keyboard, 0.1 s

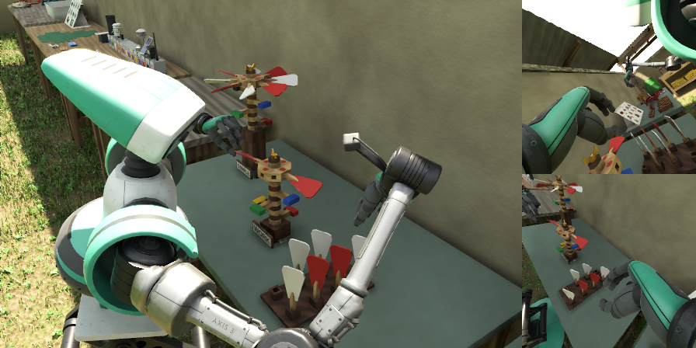R 182 493 724, -37 91 20, 48 0 88, 24, tips 15 27 124, 24 66 125, 7 66 125, -9 40 66, -21 39 59. L -90 542 1143, 59 55 -59, -35 83 43, 26, tips 15 -26 124, 24 -67 126, 6 -67 125, -10 -40 66, -21 -39 60. Base. Camera 1629, -1 48 88, 100 3 0

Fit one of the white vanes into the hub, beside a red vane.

L> d8 f2 s21 i4 e5 l1
